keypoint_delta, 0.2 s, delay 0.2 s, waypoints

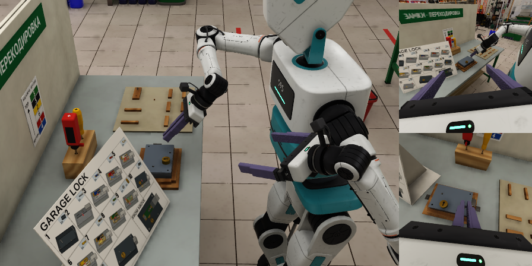R -112 946 1268, -64 77 -5, -8 -1 100, 8. L 155 724 903, -64 41 65, 67 -13 74, 128. Base. Camera 1043, 0 59 81, 100 0 0

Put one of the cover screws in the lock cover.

R503505415502500497501501482 L500500500500500499500500500 B500500500
